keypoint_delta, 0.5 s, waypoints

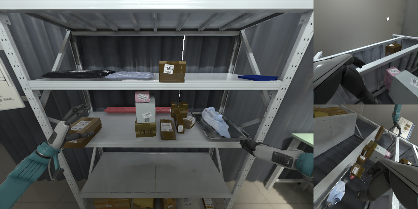R 399 314 348, 25 26 93, -97 0 26, 32, tips 15 14 125, 15 79 125, 7 43 74. L -286 232 390, 57 3 82, -10 99 3, 96, tips 15 17 120, 21 -110 121, 4 -111 123. Base. Head 0 22. Camera 426, 0 37 93, 100 0 0

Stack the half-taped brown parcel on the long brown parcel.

R500500500504500499496500502t500500500i500500500m500500500 L378654489449462541427462518t500500501i500500500 B500500500
